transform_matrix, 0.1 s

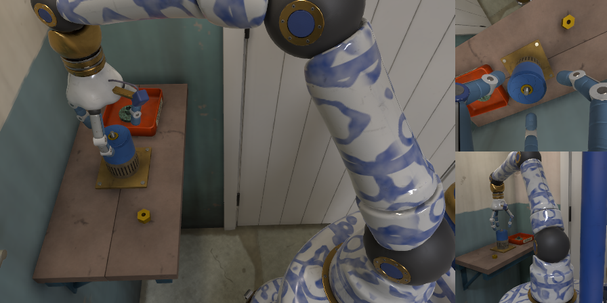R 414 -377 136, -1 0 -100, 96 27 -1, 78, tips 0 -47 146, 40 23 146, -41 24 146. Base. Camera 363 114 632, -21 -59 -78, -94 33 1
matrix: -0.274 0.962 -0.006 0.414 0.962 0.274 -0.001 -0.377 0.000 -0.006 -1.000 0.136; gripper: 0.078; thumb: 0.000 -0.047 0.146; index: 0.040 0.023 0.146; middle: -0.041 0.024 0.146
base: 0.000 0.000 0.000

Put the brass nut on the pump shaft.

matrix: -0.394 0.919 -0.007 0.409 0.919 0.394 -0.001 -0.330 0.002 -0.007 -1.000 0.136; gripper: 0.080; thumb: 0.000 -0.048 0.146; index: 0.042 0.024 0.146
